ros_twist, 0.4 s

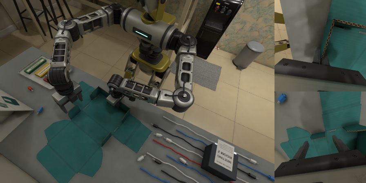R 566 -80 947, 6 0 -100, -100 3 -6, 80. L 401 67 872, -3 0 -100, 100 -2 -3, 3. Base. Camera 684 328 1579, -49 -26 -83, -57 82 8

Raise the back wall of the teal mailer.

right_twist: {linear: {x: 0.022, y: -0.002, z: -0.118}, angular: {x: 0.01, y: -0.13, z: 0.01}}
right_gripper: {position: 0.080}
left_twist: {linear: {x: 0.001, y: -0.002, z: -0.033}, angular: {x: 0.00, y: 0.00, z: 0.00}}
left_gripper: {position: 0.000}
cmd_vel: {linear: {x: 0.000, y: 0.000}, angular: {z: 0.000}}
